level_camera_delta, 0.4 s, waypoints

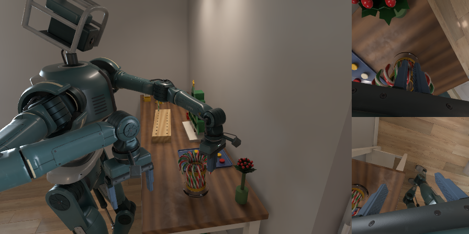R -129 439 483, 0 100 0, -80 0 -60, 96. L 124 531 723, -1 100 0, -66 0 -75, 12. Base. Camera 679, -1 40 92, 100 3 0

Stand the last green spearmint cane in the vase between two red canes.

R500500500499500499500 L485452531500470500500 B500500500
